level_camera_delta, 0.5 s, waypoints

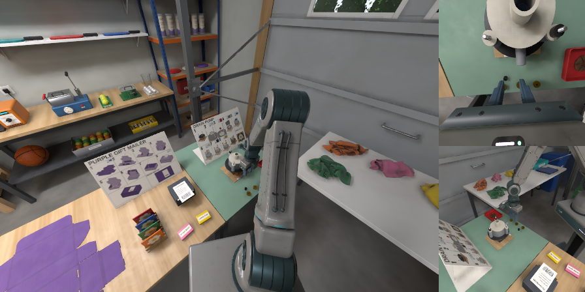R 166 699 529, 0 100 0, 78 0 63, 32. Base. Camera 822, 0 68 73, 100 0 0

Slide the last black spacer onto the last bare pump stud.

R499578459 B500500500
